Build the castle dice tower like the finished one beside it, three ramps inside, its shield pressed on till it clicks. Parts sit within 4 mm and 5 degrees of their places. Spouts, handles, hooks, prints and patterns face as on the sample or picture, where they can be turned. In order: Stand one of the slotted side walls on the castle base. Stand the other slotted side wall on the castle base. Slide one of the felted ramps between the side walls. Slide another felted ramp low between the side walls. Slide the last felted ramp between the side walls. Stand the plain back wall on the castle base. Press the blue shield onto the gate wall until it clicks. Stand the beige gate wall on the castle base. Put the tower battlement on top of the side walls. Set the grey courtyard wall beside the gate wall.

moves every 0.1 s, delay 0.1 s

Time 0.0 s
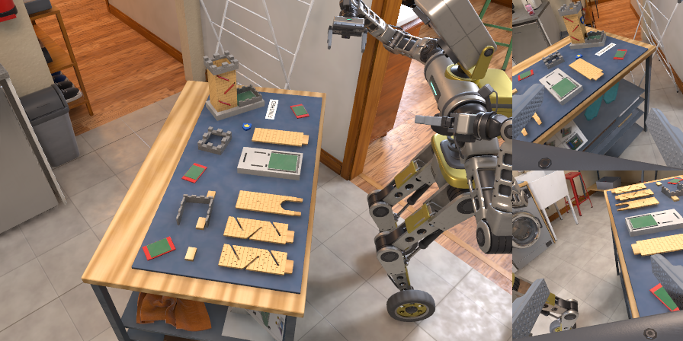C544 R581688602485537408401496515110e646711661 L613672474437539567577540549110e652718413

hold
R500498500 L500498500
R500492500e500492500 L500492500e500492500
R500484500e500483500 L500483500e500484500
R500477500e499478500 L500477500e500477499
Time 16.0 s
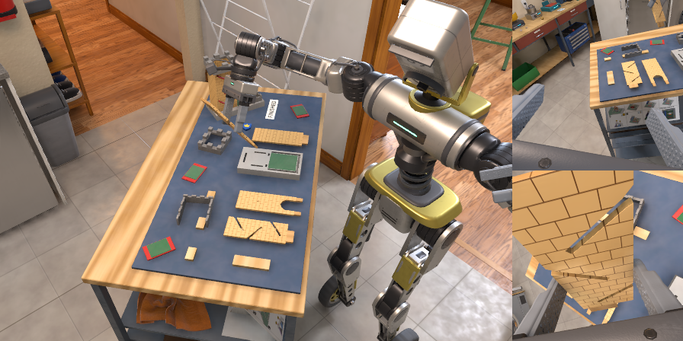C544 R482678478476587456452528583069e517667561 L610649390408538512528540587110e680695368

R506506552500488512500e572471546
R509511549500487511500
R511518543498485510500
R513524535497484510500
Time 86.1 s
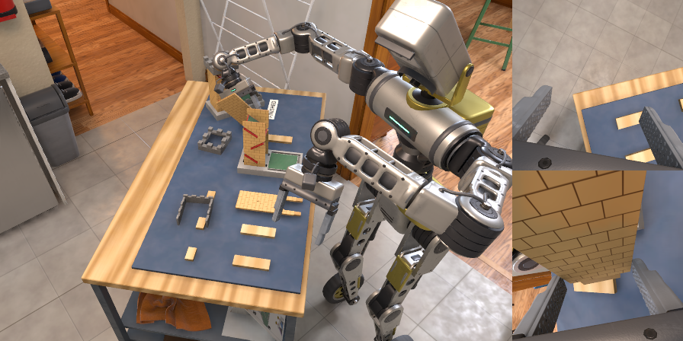C544 R495721541545576453415552502071e541666582 L519678387473589463419500559095e588641360

R485500494492486509500e486497490 Le500500500
R486501494492486509500e486496490
R486500493492486509500
R488502493492486508500
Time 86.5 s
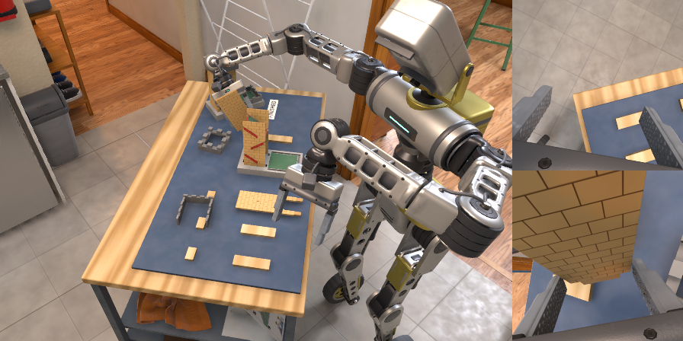C544 R488721538544576452410539478071e534665577 L519678387473589463419500559095e588641360

R488502492492485508500
R488502491493485508500
R489502491493484507500
R491503491494484507500
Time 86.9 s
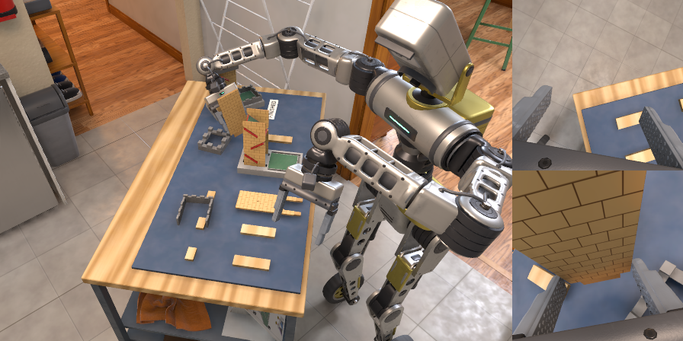C544 R483722534546576454415524454071e528666572 L519678387473589463419500559095e588641360

R492503490494484506500
R493503490494483505500
R495504489494483504500
R499503487495483503500
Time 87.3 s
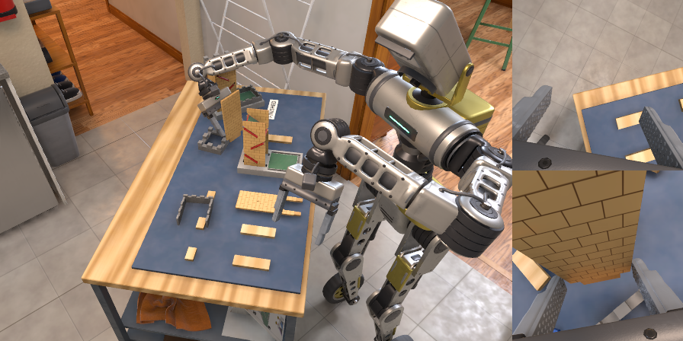C544 R479723529552576460430510429071e521667564 L519678387473589463419500559095e588641360

R503503486495482503500
R505502486496482502500
R507502486496482500500
R508503487497482499500e490498485
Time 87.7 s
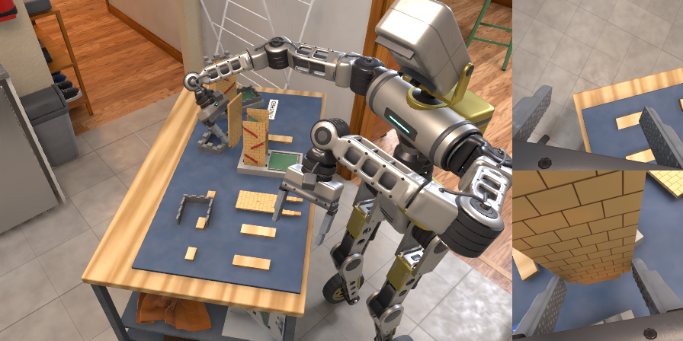C544 R481724524558575469449504414071e518668559 L519678387473589463419500559095e588641360

R508503489497482498500
R509502490497484498500
R510503492498486497500
R507503495499490498500
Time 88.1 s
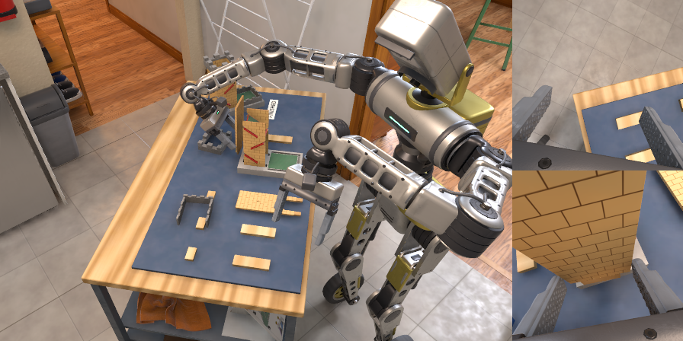C544 R485726519567572482474501404071e514668553 L519678387473589463419500559095e588641360

R504503496499494498500
R502502498499497499500
hold
hold
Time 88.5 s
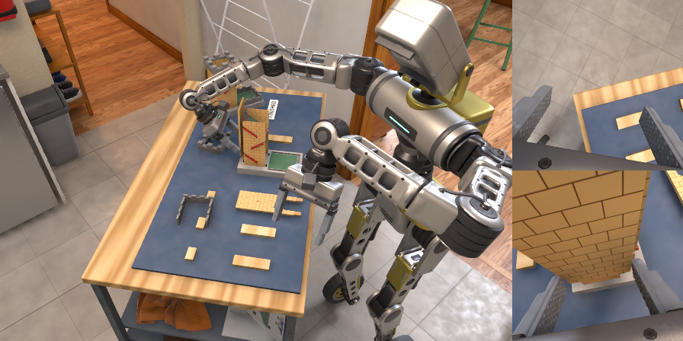C544 R487727518570571487482500402071e513669551 L519678387473589463419500559095e588641360

R500499500
R500500499
R502502497
R503504495
R504505495
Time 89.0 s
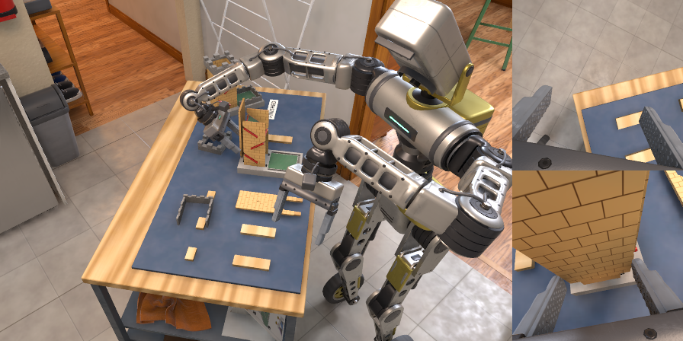C544 R487727517569571487482500402071e513669551 L519678387473589463419500559095e588641360

R504505495
R502506497500501500500
R500507499
R500509500
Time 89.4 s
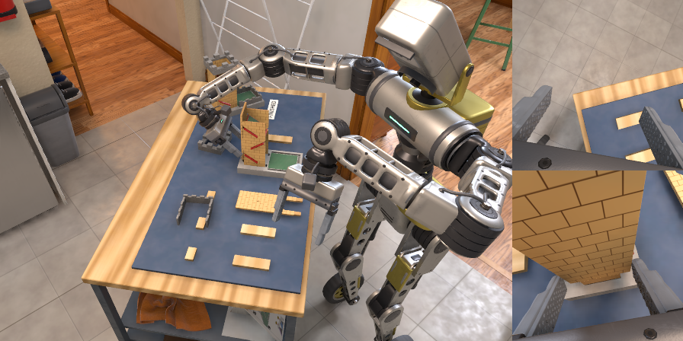C544 R488730515569571487481500402071e513670551 L519678387473589463419500559095e588641360

R500510500
R500510500
R500509500
R500505500
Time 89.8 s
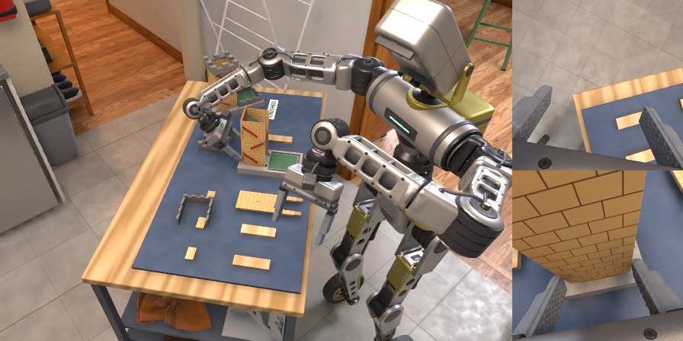C544 R488734515569571486481500402071e513672550 L519678387473589463419500559095e588641360

R500502500
hold
hold
R500500500500500500514
hold
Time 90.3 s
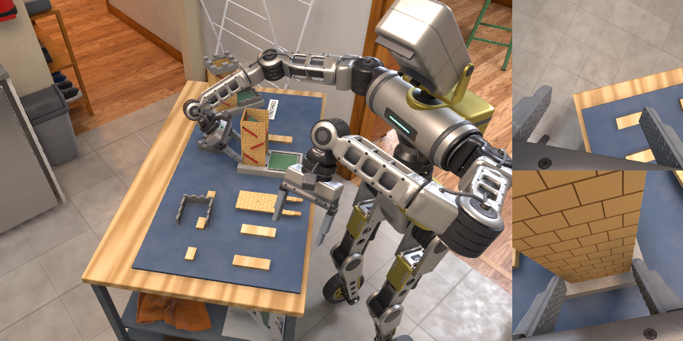C544 R488735515569571486481500402072e513672550 L519678387473589463419500559095e588641360

hold
hold
R498498501
R493493501
